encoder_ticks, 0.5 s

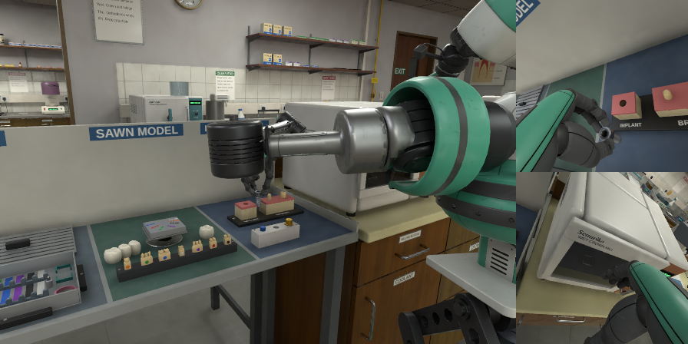R joints 118 35 -76 120 -97 101 -96, 392 -30 333, 0 0 -100, 100 0 0, 96, tips 15 -12 123, 21 106 124, 4 106 125, -13 107 122, -28 104 102. L joints 53 83 -50 119 49 -89 87, 455 413 120, 0 -2 -100, -62 -78 2, 15, tips 16 -33 124, 23 -64 125, 6 -64 125, -10 -43 56, -22 -42 51. Torso joints 277. Base. Camera -468 551 411, 96 -14 -24, -14 -99 2
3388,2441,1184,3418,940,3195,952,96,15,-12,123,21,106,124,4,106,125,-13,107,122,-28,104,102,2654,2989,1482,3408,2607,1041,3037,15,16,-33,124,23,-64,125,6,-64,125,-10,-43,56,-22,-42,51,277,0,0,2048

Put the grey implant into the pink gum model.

3388,2442,1184,3418,940,3195,952,96,15,-12,123,21,106,124,4,106,125,-13,107,122,-28,104,102,2747,2804,1448,3202,2524,871,3136,0,17,-43,121,23,-60,124,6,-59,123,-11,-44,55,-21,-41,51,278,0,0,2048
